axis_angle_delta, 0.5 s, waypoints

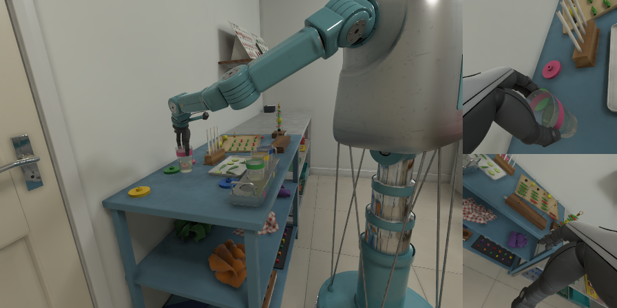R 338 -344 251, 0 0 -100, 87 50 0, 96, tips 15 -12 123, 21 106 124, 4 106 125. L 539 529 120, 0 0 -100, -99 11 0, 60, tips 15 -9 124, 21 -83 125, 4 -84 125. Base. Camera -415 831 378, 84 -46 -28, -49 -87 -7

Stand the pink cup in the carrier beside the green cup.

right position: -0.1 0.0 0.0; thumb: 0.0 0.0 0.0
left position: -19.1 -5.9 3.7; rotation: 0.00 -0.06 -1.00 3.0; gripper: 4.5; thumb: 0.0 -1.1 0.0; index: 0.0 0.7 0.0; middle: 0.0 0.5 -0.1
base: 0.0 0.0 0.0
